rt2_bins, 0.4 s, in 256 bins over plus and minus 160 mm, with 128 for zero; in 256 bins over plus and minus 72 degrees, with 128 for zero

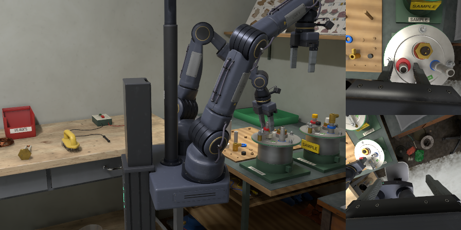R 413 -162 495, 0 0 -100, 0 -100 0, 110. L 433 120 194, 23 6 -97, 23 -97 0, 49. Base. Camera -293 -1360 655, 19 95 -25, 98 -20 -1

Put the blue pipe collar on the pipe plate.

0 128 128 128 128 128 128 0 128 132 150 128 129 128 142 128 128 128
